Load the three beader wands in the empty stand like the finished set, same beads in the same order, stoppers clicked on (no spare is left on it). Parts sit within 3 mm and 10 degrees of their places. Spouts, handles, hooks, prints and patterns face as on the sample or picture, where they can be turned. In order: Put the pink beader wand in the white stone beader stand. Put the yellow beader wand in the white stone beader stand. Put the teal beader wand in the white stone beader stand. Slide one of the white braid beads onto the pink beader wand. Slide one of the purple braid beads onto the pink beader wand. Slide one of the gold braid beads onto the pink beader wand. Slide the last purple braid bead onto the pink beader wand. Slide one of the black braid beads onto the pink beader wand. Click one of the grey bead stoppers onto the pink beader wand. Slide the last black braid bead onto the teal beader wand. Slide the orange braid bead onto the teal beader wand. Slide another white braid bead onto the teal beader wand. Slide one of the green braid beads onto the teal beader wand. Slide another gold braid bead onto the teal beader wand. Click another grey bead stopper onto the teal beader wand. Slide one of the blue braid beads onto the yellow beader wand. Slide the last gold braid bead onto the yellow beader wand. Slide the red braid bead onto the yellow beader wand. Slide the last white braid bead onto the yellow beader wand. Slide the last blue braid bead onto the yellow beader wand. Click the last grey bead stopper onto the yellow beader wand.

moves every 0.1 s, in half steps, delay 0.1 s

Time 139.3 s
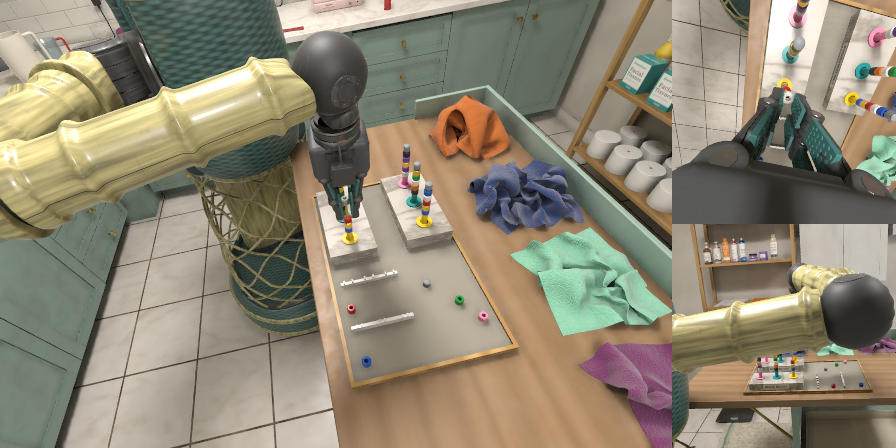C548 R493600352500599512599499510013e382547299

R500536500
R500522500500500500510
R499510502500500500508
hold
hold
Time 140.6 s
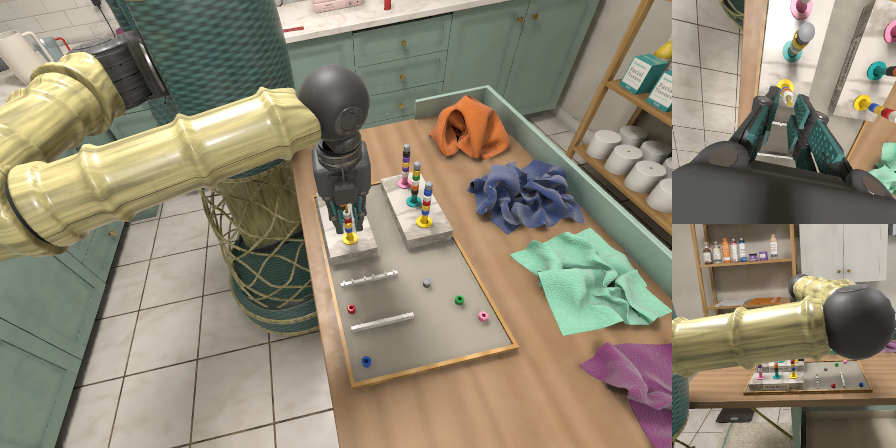C548 R493607351499599512599499510021e381551299

R508510413496502500500e479514496
R508524401496502500500e485514498
R508530401493500500500e485512498
R508532401491500499500e489516498
R508532401492500497500
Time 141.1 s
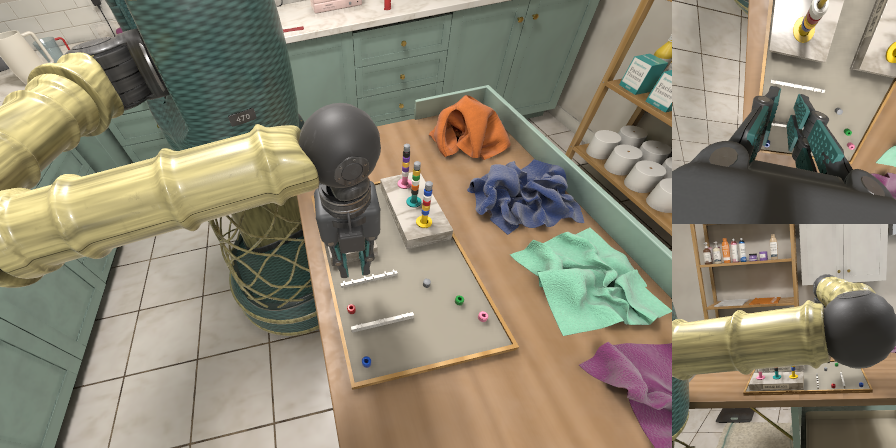C548 R495610327500600508600500510021e377553298

R508536401494500499500
R508536404493500500500
R508534415493500500500
R506532430494500499500e501522498
R504528453494500499500e501522498
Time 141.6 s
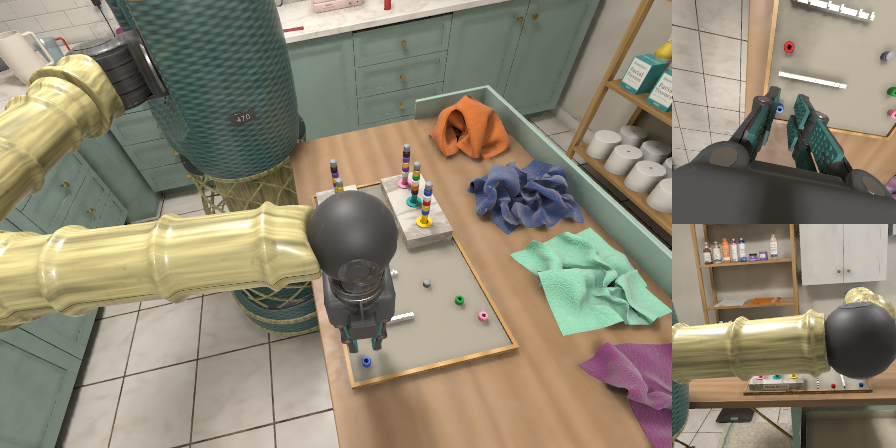C548 R498620301500600502600500510021e376557298

R503522473e503512499
Re500504500
hold
hold
R500500500
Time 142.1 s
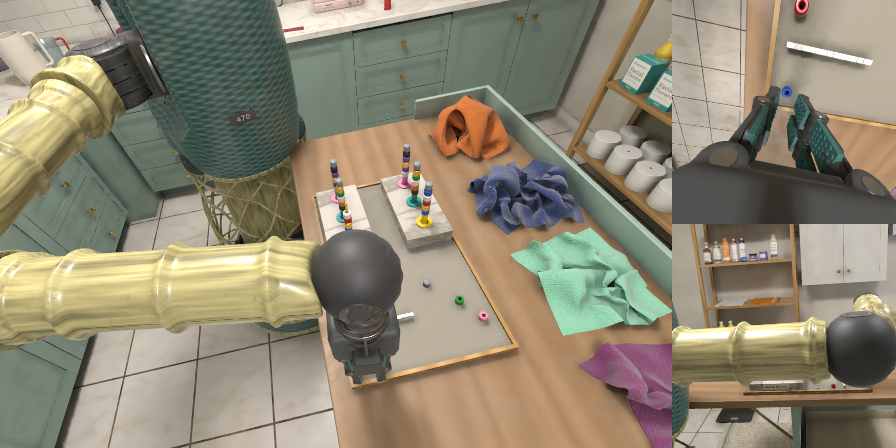C548 R498624294501600500600499510021e377560298

R500504500
R502518501
R502530501
R502532501
R500524500
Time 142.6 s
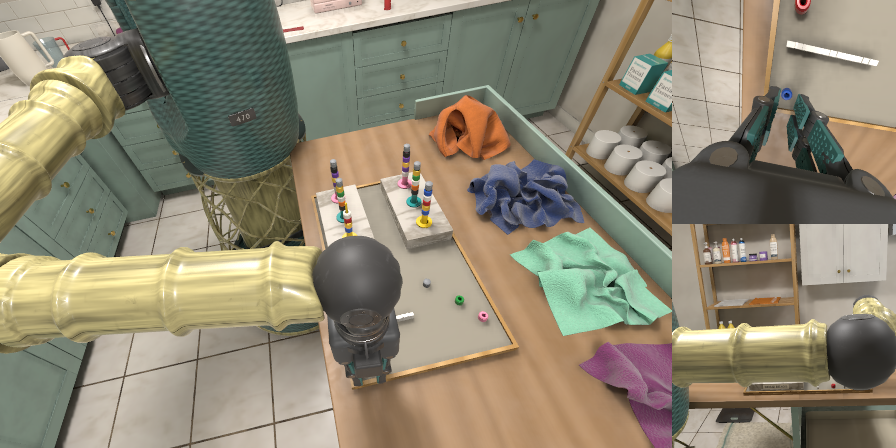C548 R498628294501600500600499510021e377562298

R500512500
hold
hold
R501500503500498500479
hold
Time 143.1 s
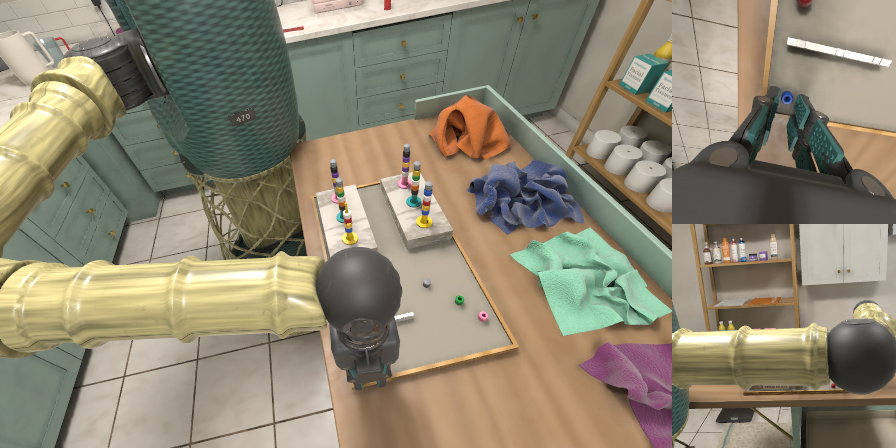C548 R498631294501600500600499510021e377563297

R500500500
hold
hold
hold
R499480509
R499460521
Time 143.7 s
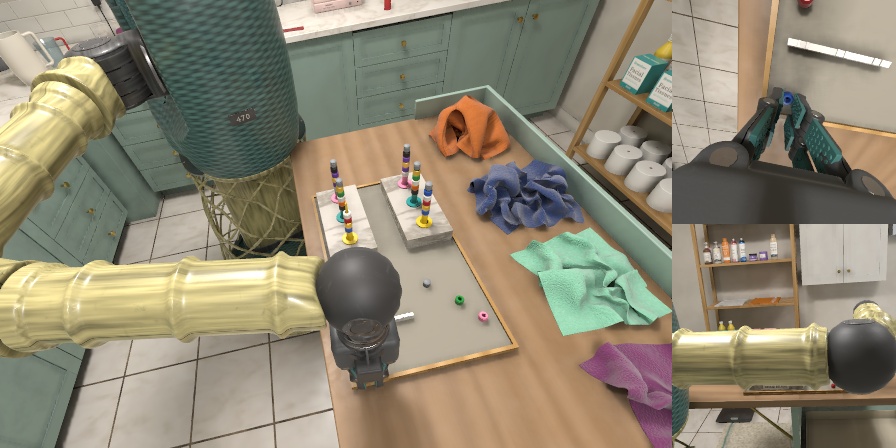C548 R498631294501600500599499511013e377563297

R497446543
R496440563
R494442577e496470502
R495444584e501472503
R494450588e503476502
